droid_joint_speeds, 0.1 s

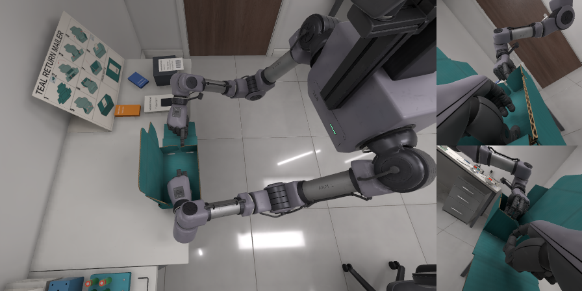R joints 18 13 101 62 -90 -54, 524 -181 815, 10 27 -96, 34 90 29, 0, tips 33 78 94, 27 112 121, 5 41 64, -11 37 59, -27 36 54. L joints 32 -6 77 59 -98 -72, 555 25 822, 0 -44 -90, 1 90 -44, 26, tips 16 -29 122, 22 -69 126, 5 -70 125, -11 -40 66, -27 -38 60. Torso joints 382. Base. Camera 504 262 1667, -13 -39 -91, -97 25 3

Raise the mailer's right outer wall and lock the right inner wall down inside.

[-0.78, 0.63, 0.60, 0.53, 1.06, 0.33, 1.00, 0.000, 0.000, 0.000, 0.000, 0.000, 0.000, 0.000, 0.000, 0.000, 0.000, 0.000, 0.000, 0.000, 0.000, 0.000, -0.02, 0.00, 0.02, 0.00, 0.00, 0.00, 0.37, 0.000, 0.000, 0.000, 0.000, 0.000, 0.000, 0.000, 0.000, 0.000, 0.000, 0.000, 0.000, 0.000, 0.000, 0.000, 0.000, 0.000, 0.000, 0.00]
